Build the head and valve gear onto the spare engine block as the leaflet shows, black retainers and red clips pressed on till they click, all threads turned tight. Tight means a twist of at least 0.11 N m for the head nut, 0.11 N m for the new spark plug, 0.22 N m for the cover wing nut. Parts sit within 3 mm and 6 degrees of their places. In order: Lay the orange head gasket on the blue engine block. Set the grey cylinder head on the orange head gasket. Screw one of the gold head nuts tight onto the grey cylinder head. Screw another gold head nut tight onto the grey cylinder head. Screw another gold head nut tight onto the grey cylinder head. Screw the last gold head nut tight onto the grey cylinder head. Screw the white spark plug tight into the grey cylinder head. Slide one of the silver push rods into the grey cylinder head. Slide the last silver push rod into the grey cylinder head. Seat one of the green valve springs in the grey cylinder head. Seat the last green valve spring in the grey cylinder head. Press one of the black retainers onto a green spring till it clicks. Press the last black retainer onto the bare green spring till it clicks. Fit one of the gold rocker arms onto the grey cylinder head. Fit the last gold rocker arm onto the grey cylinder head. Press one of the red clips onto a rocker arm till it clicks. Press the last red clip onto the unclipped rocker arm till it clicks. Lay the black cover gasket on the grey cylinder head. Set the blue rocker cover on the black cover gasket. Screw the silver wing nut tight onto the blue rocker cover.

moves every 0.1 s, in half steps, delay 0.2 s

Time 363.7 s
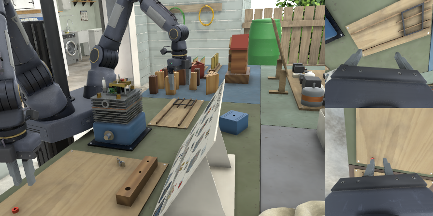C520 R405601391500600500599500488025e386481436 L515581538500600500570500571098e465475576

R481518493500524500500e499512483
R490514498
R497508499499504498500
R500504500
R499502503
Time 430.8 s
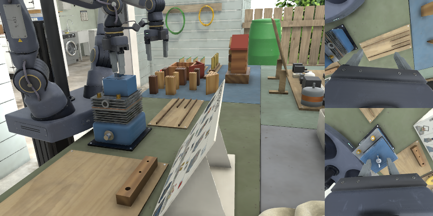C520 R456552491500600500563500422046e387468465 L491551557500600500571500571092e434472606

R497498499500390500500
R498500501500390500500
R498500501500390500500
R498500501500390500500
R497498499500392500500
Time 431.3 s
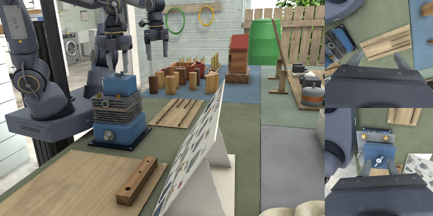C520 R456552491500600500600500504046e388469463 L491551557500600500571500571092e434472606

R497498499500392500500
R497498499500392500500
R496500502500390500500e506506484
R498500501500390500500
R498500501500390500500
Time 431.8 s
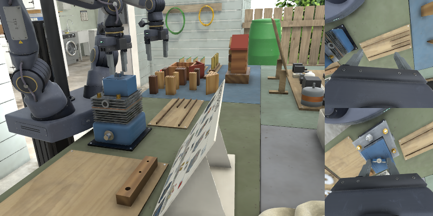C520 R456552491500600500553500585046e389469460 L491551557500600500571500571092e434472606

R498498501500392500500
R497498499500392500500
R497498499500398500500
R498500501500436500500
hold
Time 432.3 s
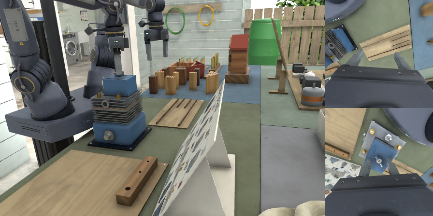C520 R456552491500600500458500591046e390471457 L491551557500600500571500571092e434472606

hold
R496498500500500500460
R496498500500500500460
R497498499500500500460
R498498501499500498460
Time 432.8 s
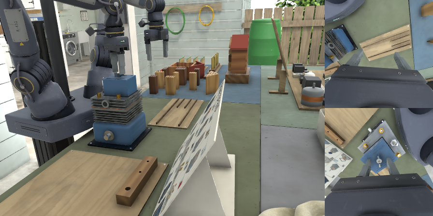C520 R456552491500600500441500581046e390471457 L491551557500600500571500571092e434472606

hold
R498500501500500500500
hold
hold
R497500499500508500500
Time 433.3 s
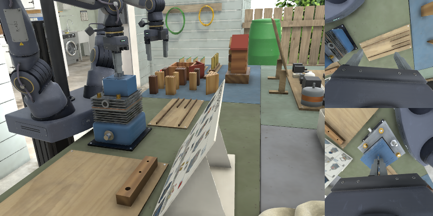C520 R456552491500600500441500581004e390471457 L491551557500600500571500571092e434472606

R497500499500544500500
R497500499500584500500
R497500499500604500500
R497500499500610500500
R497500499498610501500
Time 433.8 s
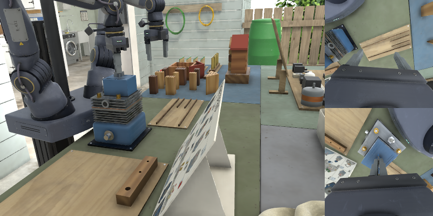C520 R456552491500600500477500597004e389470458 L491551557500600500571500571092e434472606

R497500499498608501500
R497500499500608500500
R497500499500608500500
R497500499500610500500
R497500499500610500500
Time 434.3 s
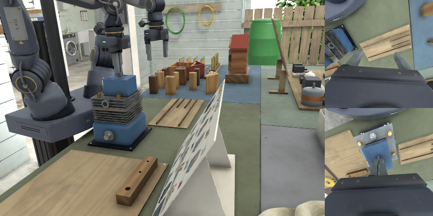C520 R456552491500600500568500573004e388469461 L491551557500600500571500571092e434472606

R497500499500610500500
R497500499500610500500
R497500499500610500500
R497500497498610501500
R497500497498608501500
